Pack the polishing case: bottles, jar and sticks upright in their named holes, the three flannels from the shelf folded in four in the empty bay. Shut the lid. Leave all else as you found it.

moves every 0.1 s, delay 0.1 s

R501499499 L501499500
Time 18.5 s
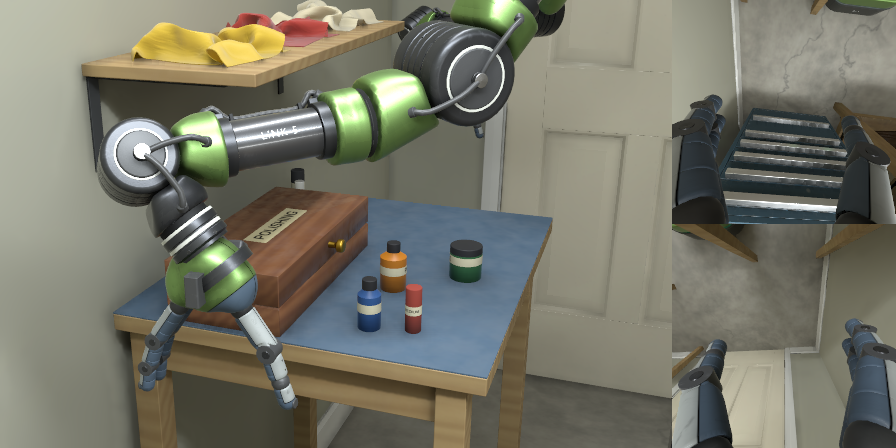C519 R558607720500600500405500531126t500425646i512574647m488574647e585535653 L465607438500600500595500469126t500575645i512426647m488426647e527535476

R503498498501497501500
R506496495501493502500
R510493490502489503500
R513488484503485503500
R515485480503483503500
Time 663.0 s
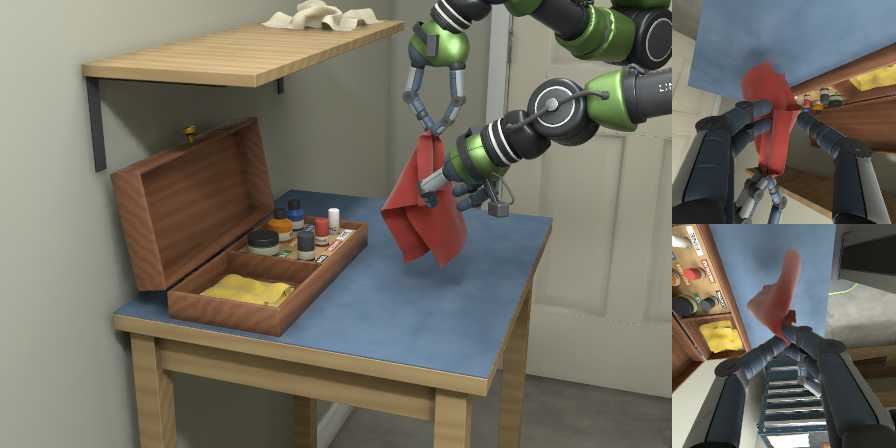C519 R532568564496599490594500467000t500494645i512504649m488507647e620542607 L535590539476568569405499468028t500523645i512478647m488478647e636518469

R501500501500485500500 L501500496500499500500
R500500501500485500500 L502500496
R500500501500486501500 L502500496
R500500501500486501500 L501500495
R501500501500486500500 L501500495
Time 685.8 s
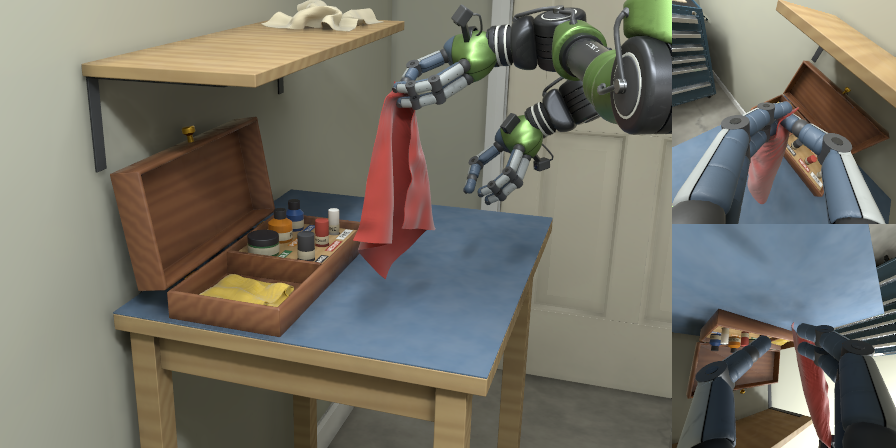C519 R557605598438570465549500413028t500477646i512522646m488522647e674521608 L520555558415545473458473587000t500503644i512500645m488495648e583538472

L501499502509488489500
L501499502510488488500
L502499502510488488500
L501500501509487487500
L501500502509487488500
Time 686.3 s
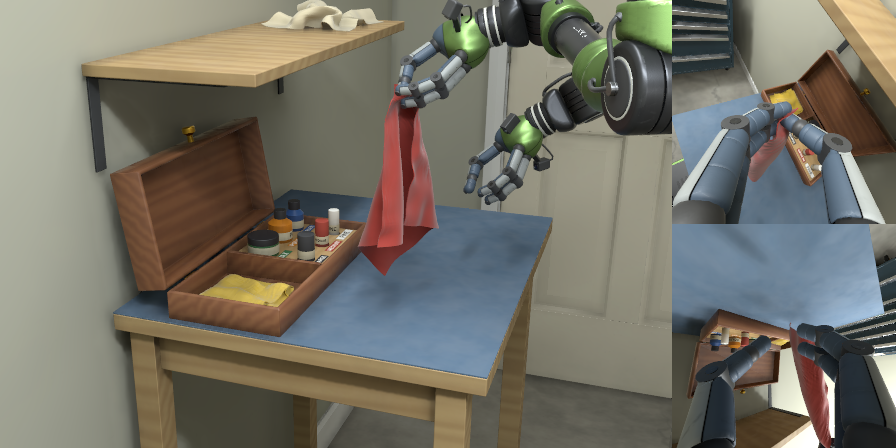C519 R557605598438570465549500413028t500477646i512522646m488522647e674521608 L521555558430563466439470573000t500503644i512499645m488495648e583540480

L501500502509487488500
L501499502510487488500
L501499501510488488500
L501499501510488488500
L501500501509488488500
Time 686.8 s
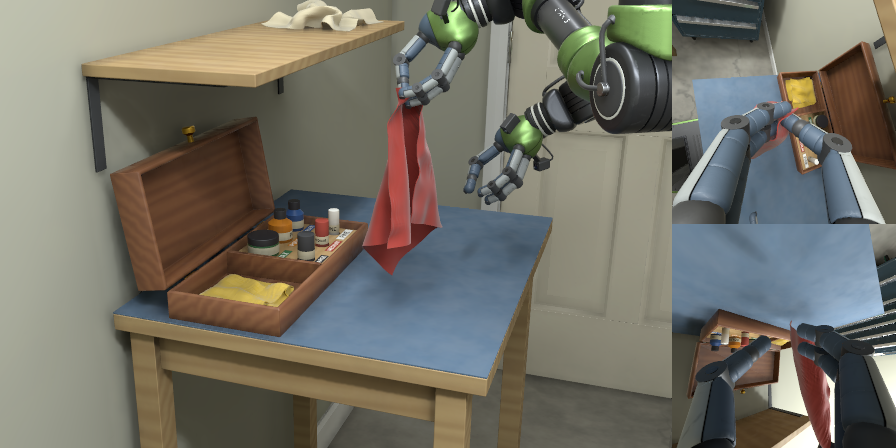C519 R557605598438570465549500413028t500477646i512522646m488522647e674521608 L522556559449579465421474556000t500503644i512499645m488495648e583541488

L501500501509487487500
L500500501510487487500
L500500500510487488500
L501500500510488488500
L501500500509487488500
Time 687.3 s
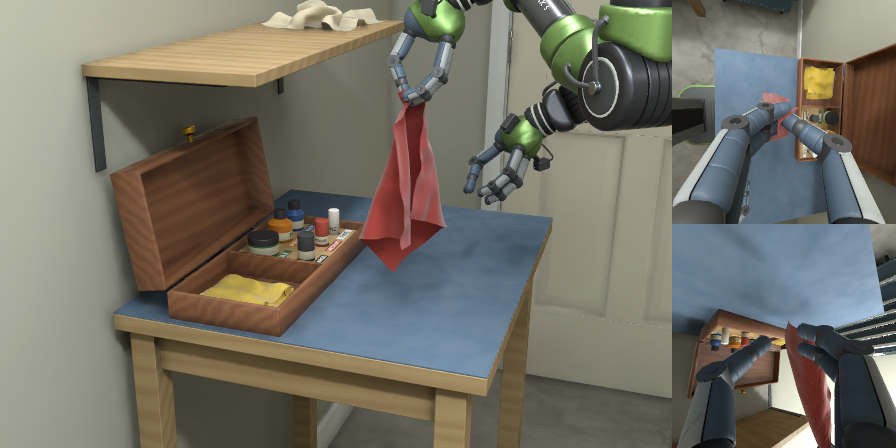C519 R557605598438570465549500413028t500477646i512522646m488522647e674521608 L523556560471591470408483536000t500503644i512499646m488496647e582542495

L500500501510487489500
L500500501510486491500
L500501501510486492500
L499501501510485493500
L499502501511484495500
